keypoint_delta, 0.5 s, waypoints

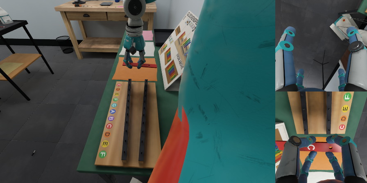R -12 286 458, 0 100 1, -67 -1 74, 34, tips 0 -24 123, 24 0 122, 0 24 122, -23 0 123. L -490 -84 -112, 1 100 0, 50 -1 87, 126, tips 0 73 123, 73 0 123, 0 -73 123, -73 0 123. Base. Head -60 45. Camera 425, 0 71 71, 100 0 0

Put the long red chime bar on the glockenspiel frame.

R497512498489500512511501488t500509497i489499496m501489496r513499495 L500500499500501500500500501 B500500500 E500500
